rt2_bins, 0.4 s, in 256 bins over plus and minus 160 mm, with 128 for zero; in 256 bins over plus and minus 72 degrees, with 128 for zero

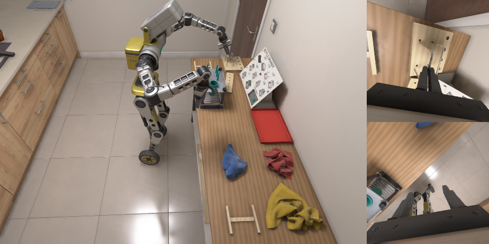R 420 -370 283, 0 0 -100, -32 -95 0, 72. L 582 419 139, 41 7 -91, 90 14 42, 5. Base. Camera 443 -1363 1238, -8 65 -76, 99 15 3

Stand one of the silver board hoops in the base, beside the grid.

0 128 128 128 128 128 128 89 98 69 138 128 128 85 254 128 128 128
